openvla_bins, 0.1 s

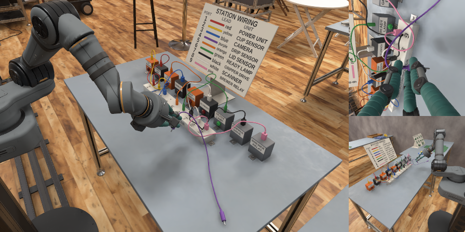R 5 18 861, 46 21 86, 20 92 -34, 16. Base. Camera 694, 0 -78 -62

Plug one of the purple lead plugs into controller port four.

119 115 143 139 142 122 0 128 128 128
